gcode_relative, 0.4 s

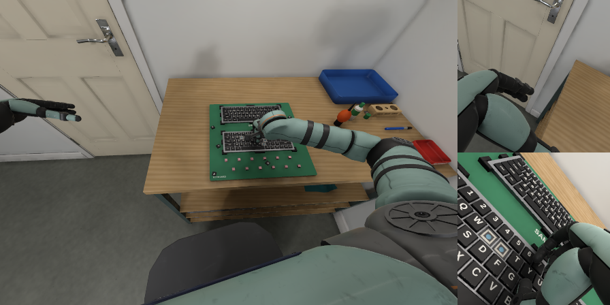R 495 -250 836, 0 0 -100, 98 -18 0, 15, tips 15 20 90, 15 57 91, 6 37 57. L 465 241 1102, 27 -78 -57, -79 -52 33, 81, tips 13 10 103, 18 -89 104, 3 -89 105. Camera 127 -19 1359, 51 -16 -84, -26 -97 3

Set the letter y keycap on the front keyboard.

T1 G91 G1 X0.1 Y0.0 Z4.6 A0.1 B0.3 C0.0 S31.7
T1 M100 (thumb) -2.0 -11.1 2.0
T1 M100 (index) -2.3 17.1 0.1
T1 M100 (middle) 0.0 -0.2 2.1
